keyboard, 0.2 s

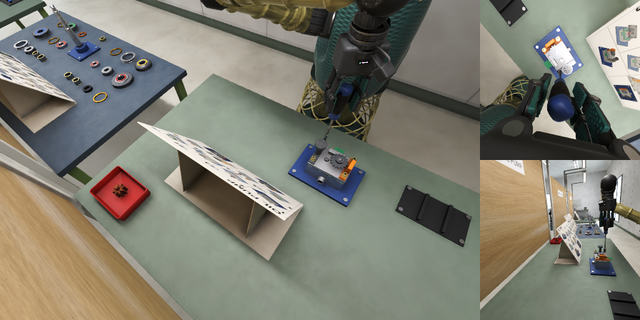R 206 399 400, 0 100 -1, -100 0 -2, 42. Base. Camera 674, -7 85 52, 100 8 0

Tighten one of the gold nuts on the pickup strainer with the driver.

> x40
